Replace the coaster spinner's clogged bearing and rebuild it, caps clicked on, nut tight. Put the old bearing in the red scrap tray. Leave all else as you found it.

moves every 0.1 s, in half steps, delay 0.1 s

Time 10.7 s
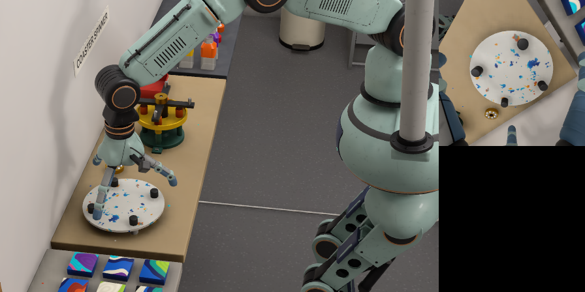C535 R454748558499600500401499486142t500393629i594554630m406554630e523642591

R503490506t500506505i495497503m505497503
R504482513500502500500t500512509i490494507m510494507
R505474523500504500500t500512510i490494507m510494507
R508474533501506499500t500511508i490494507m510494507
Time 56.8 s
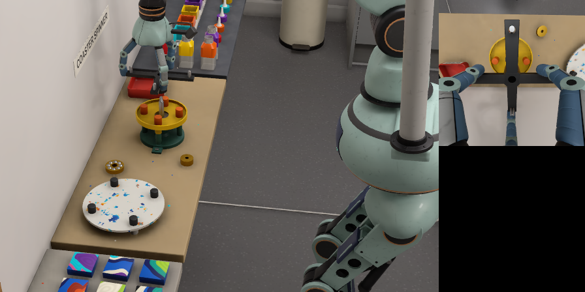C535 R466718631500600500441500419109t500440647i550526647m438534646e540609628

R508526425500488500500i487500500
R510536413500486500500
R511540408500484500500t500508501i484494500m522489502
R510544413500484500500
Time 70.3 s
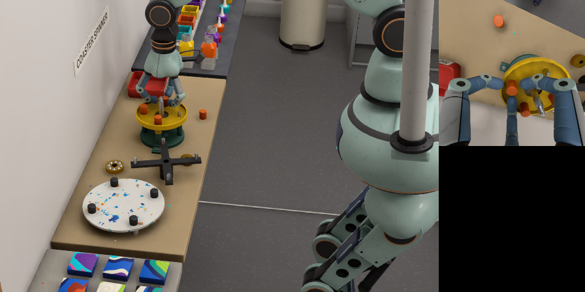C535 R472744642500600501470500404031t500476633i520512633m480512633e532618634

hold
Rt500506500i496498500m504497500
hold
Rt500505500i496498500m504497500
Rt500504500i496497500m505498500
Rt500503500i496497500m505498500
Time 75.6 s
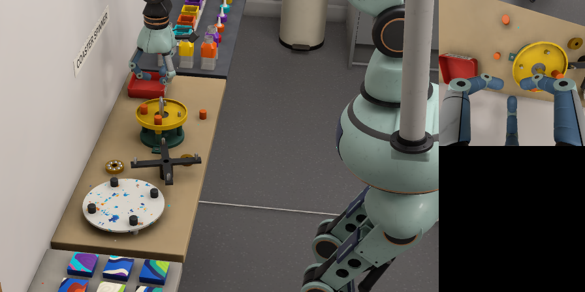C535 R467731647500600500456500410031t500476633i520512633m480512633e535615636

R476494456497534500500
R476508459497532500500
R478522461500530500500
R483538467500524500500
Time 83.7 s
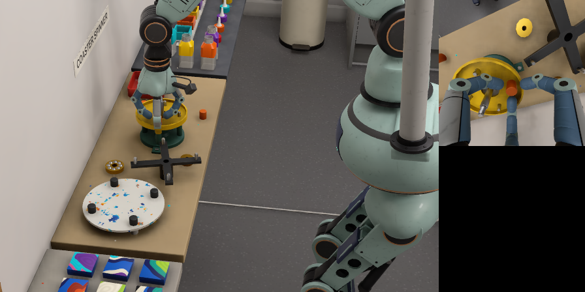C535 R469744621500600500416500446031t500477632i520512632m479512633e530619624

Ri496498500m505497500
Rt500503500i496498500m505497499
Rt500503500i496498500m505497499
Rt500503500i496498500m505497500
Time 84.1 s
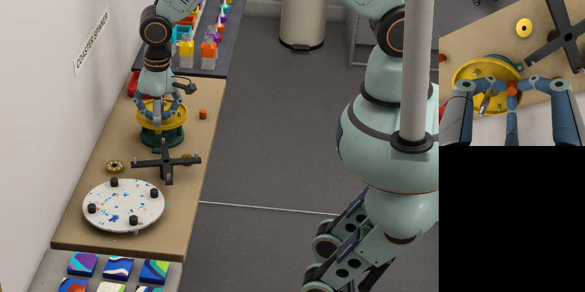C535 R469744621500600500416500446018t500483633i516509633m486508633e530619624

Rt500498500i496498500m500501500
R500500500t500500499i499500500m501500500
Rt500508495i490494493m511493492
Rt500515490i482490484m519489484
Rt500513492i484491486m517490486
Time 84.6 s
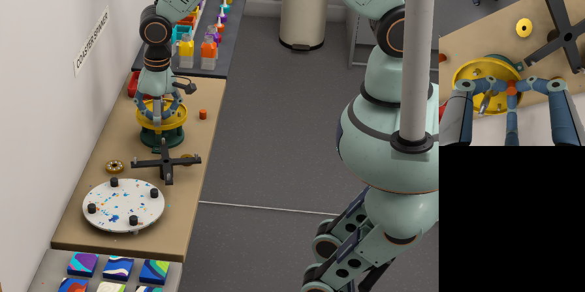C535 R469744621500600500416500446014t500484632i513507633m487507633e530619624

Rt500514491i482489484m519489484
hold
R500502500
R500496500
R500484500t500515490i480488482m520488482
R500466500500500500500t500516488i478487479m522487479
R503452500t500518485i476486476m524486476
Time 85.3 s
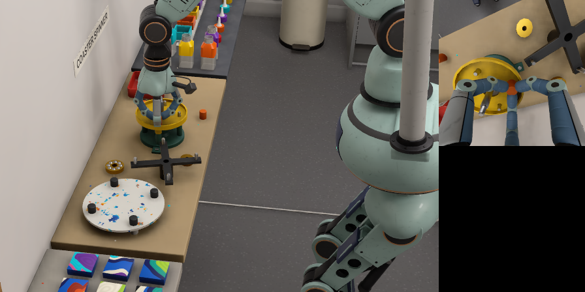C535 R469744621500600500416500446013t500485632i513507633m488507633e531619624

R511448506500502500500
R525442518500504500500t500515489i480489482m519488482
R544454533500508500500t500514489i481489483m518489483
R566482548500512500500
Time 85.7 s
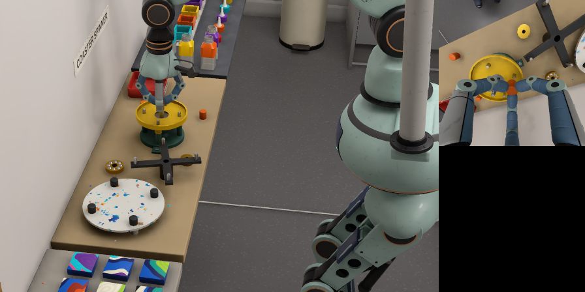C535 R471732622500600500415500447013t500485632i513507633m489507632e537611625

R575518556501514499500
R573546556501514499500
R564566550499512499500m518489484
R558580542499510499500
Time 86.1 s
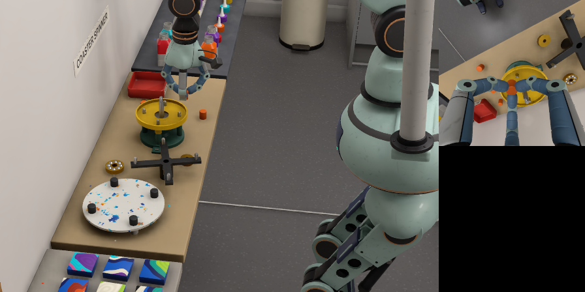C535 R486734633499600500411500455013t500485632i513507633m489507632e544606630

R542588532501508499500i481490483
R526592520t500515489i480489482m519488483
R512578510500502500500t500517487i478488479m522487480
R506558503500502500500t500518485i476487476m524486477
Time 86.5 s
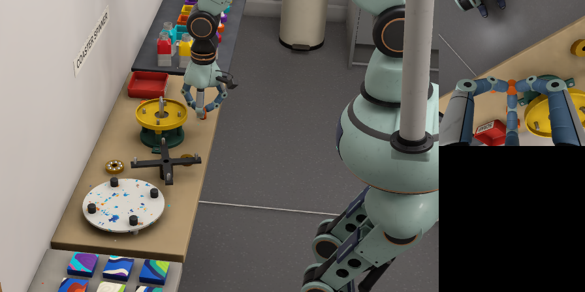C535 R496752641500600500408500460013t500485632i513507633m489507632e537613635

R501532501t500519484i475486474m525485475
R500512500t500516487i478488479m521487480
Rt500514490i481489484m518489484
Rt500515488i479488480m521487481
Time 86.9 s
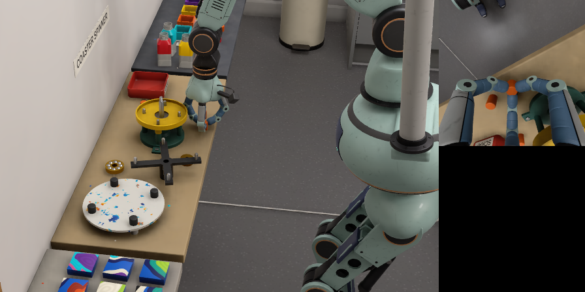C535 R497761641500600500408500461013t500485632i513507632m488508632e532618636

Rt500517486i477487477m523486478
Rt500509493i487493490m513492490
Rt500501500i499500500m501500500
Rt500498500i502501500m498501500
Rt500496500i504502500m496502500
R500500500t500491501i507504500m492504500
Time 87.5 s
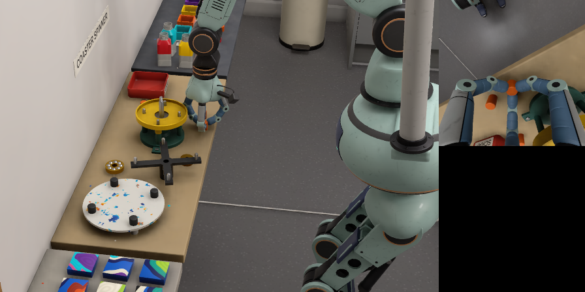C535 R497761641500600500408500461015t500485632i514508633m488508633e532618636

Rt500491501i507504500m492504500
Rt500496500i504503500m495502500
Ri501501500
R500484500t500501500
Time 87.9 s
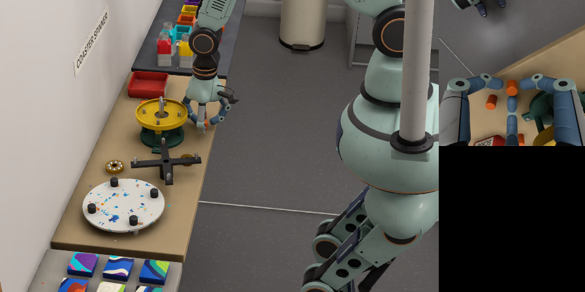C535 R497761641500600500408500461031t500476633i520512633m480512633e532618636

R500460500
R494434497500496500500
R488414492500492500500
R474410489500484500500
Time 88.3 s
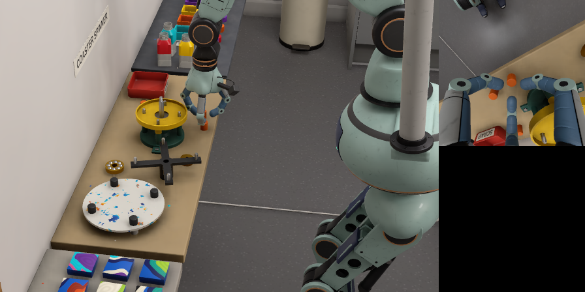C535 R496753641500600500408500460031t500477633i520512633m480512633e537613635

R458416484500476500500
R444426481500468500500
R440438479500466500500
R443450479500466500500
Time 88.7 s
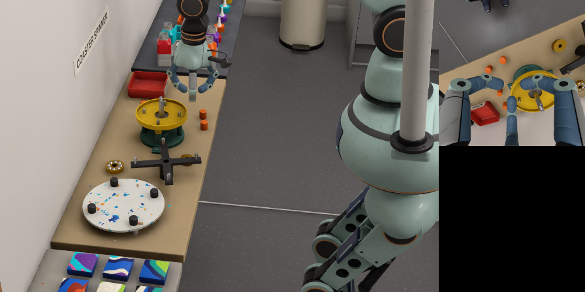C535 R488734638499600500416500445031t500477633i520512633m480512633e545605632

R443454479500466500500
R447464481500470500500
R453476484500474500500
R467494487500480500500
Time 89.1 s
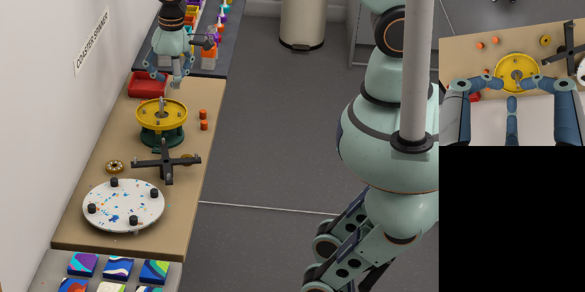C535 R475724633500600500432500426031t500477633i520512633m480512633e543606629

R480514493500490500500
R493520498500496500500
hold
hold
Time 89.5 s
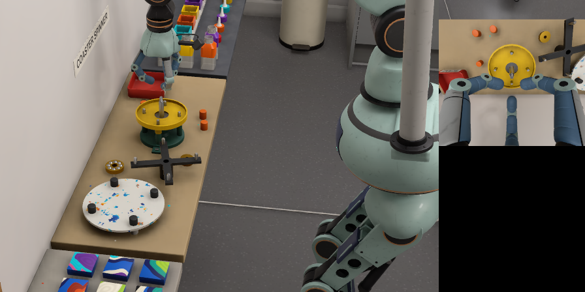C535 R470726632500600500440500420031t500477633i520512633m480512633e540609629

hold
R500502500
hold
R500500500
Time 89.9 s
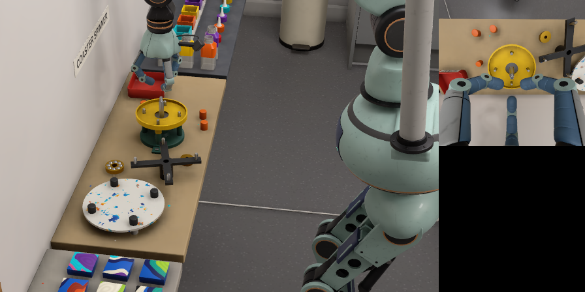C535 R470726632500600500440500420031t500477633i520512633m480512633e539609629

hold
hold
R500490500t500491501i510506504m490506504
R500484500t500486508i517510512m483510512
R500496500t500467514i529517513m471517513
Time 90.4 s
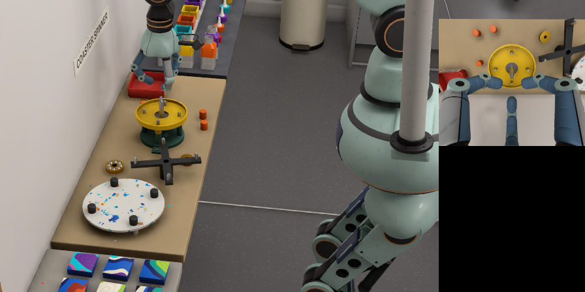C535 R470725632500600500440500420042t500472634i525515635m475515635e540609629

R500518500t500467510i529516508m471517508
R500536500t500463505i530517503m470517503
R501548501t500475501i523513500m477513500
R500558503t500483499
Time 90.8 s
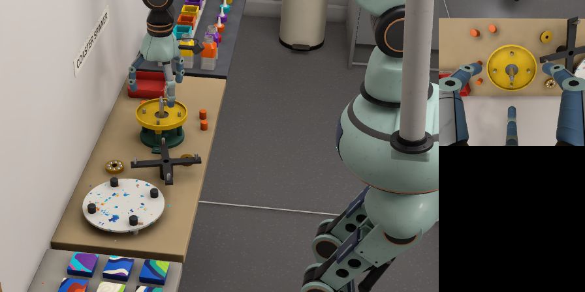C535 R470729632500600500440500420126t500429648i562536647m438536647e539610629

R499560501
R499552499t500496500
R499542499t500499500
R500530500
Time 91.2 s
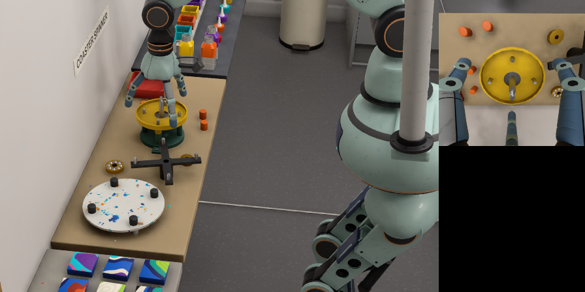C535 R470741632500600500440500420142t500417647i571541646m429541646e533616629

R501520501
R500510500
hold
hold
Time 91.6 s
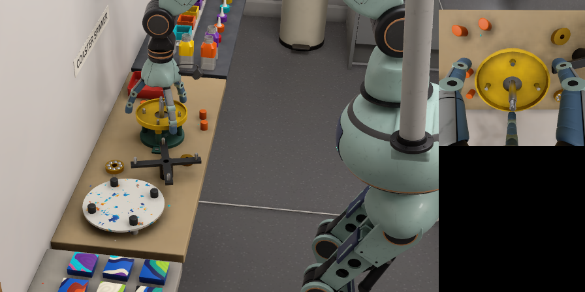C535 R471745632500600500440500420142t500418647i571541646m429541646e531619629

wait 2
Rt500512500i489494500m511494500
hold
Rt500511500i490494500m509494500
Rt500507500i490494500m509495500
Rt500501500i499499500m501499500
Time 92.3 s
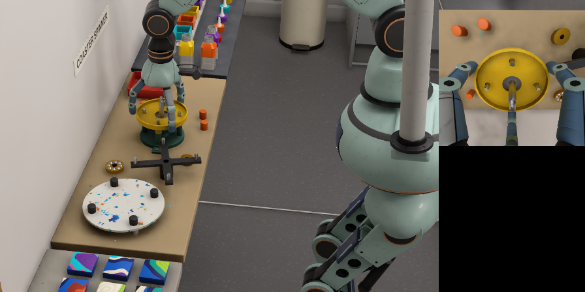C535 R471745632500600500440500420124t500430647i561535647m439535647e531619629

Rt500501502i492495502m509495502
Rt500507503i484491503m517491503
Rt500512503i478488502m522488502
R501490501
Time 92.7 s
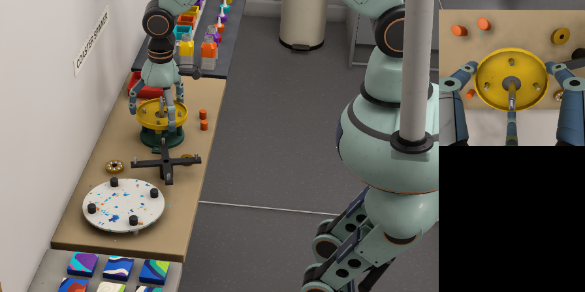C535 R470745632500600500440500420122t500430648i559533647m440534647e531619629

R501474501499500501500
R501450501m520488501
R501424501t500512501
R504408504m519488501
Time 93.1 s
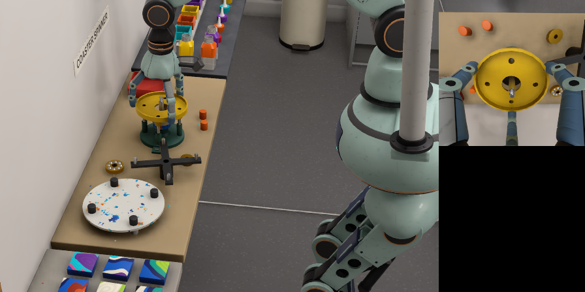C535 R470737632499600500440499420121t500430648i559533647m441534647e534616629

R508410512500498500500
R514430530500490500500
R524454556500480500500
R535486577501474499500
